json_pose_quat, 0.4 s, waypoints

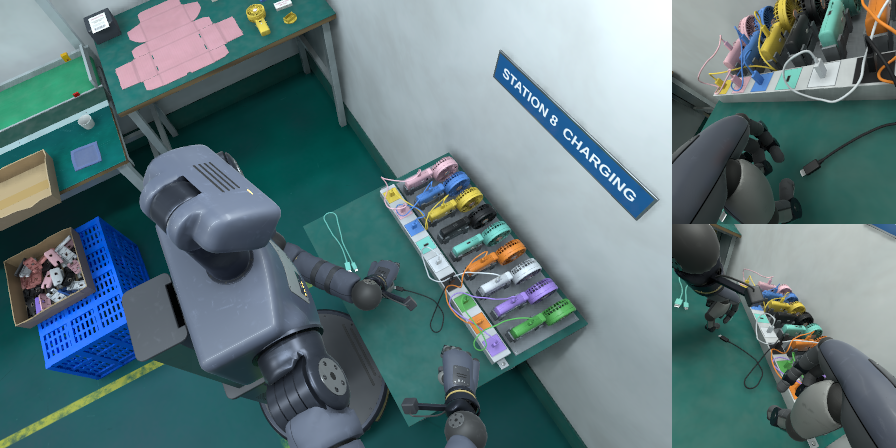R 330 -251 178, 1 26 -97, 65 74 20, 8, tips 15 31 125, 16 63 126, 6 44 74, -10 40 66, -21 39 59. L 341 9 41, 3 -4 -100, -74 -68 0, 10, tips 17 -29 106, 18 -65 108, 6 -44 74, -10 -40 66, -21 -39 60. Base. Camera 164 -349 1224, 9 46 -88, 89 -44 -14
{"right": {"position": [0.330, -0.251, 0.178], "rotation": [0.042, -0.341, -0.931, -0.123], "gripper": 0.008, "thumb": [0.015, 0.031, 0.125], "index": [0.016, 0.063, 0.126], "middle": [0.006, 0.044, 0.074], "ring": [-0.010, 0.040, 0.066], "little": [-0.021, 0.039, 0.059]}, "left": {"position": [0.341, 0.009, 0.041], "rotation": [0.011, 0.915, -0.403, 0.022], "gripper": 0.010, "thumb": [0.017, -0.029, 0.106], "index": [0.018, -0.065, 0.108], "middle": [0.006, -0.044, 0.074], "ring": [-0.010, -0.040, 0.066], "little": [-0.021, -0.039, 0.060]}, "base": [0.000, 0.000, 0.000]}

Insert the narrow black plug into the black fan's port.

{"right": {"position": [0.331, -0.251, 0.178], "middle": [0.006, 0.043, 0.074]}, "left": {"position": [0.355, 0.003, -0.008], "rotation": [0.001, 0.915, -0.402, -0.001], "thumb": [0.017, -0.029, 0.107], "middle": [0.006, -0.043, 0.074]}}
